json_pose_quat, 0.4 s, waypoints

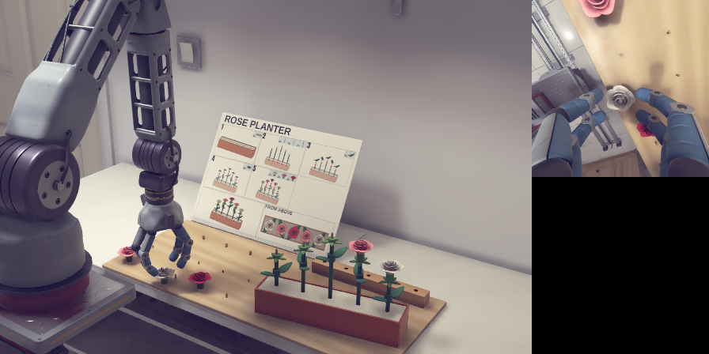R 575 42 59, 0 0 -100, 93 -37 0, 45, tips 18 -31 147, 18 30 146, -18 31 147, -18 -30 147. Base. Camera -416 -927 802, 76 53 -37, 57 -82 0
{"arm": {"position": [0.575, 0.042, 0.059], "rotation": [0.001, -0.828, -0.561, 0.001], "gripper": 0.045, "thumb": [0.018, -0.031, 0.147], "index": [0.018, 0.030, 0.146], "middle": [-0.018, 0.031, 0.147], "ring": [-0.018, -0.030, 0.147]}, "base": [0.000, 0.000, 0.000]}

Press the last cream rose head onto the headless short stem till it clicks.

{"arm": {"position": [0.572, 0.041, 0.040], "rotation": [0.003, -0.828, -0.561, 0.007], "gripper": 0.036, "thumb": [0.018, -0.026, 0.147], "index": [0.018, 0.026, 0.146], "middle": [-0.018, 0.026, 0.147], "ring": [-0.018, -0.025, 0.147]}}
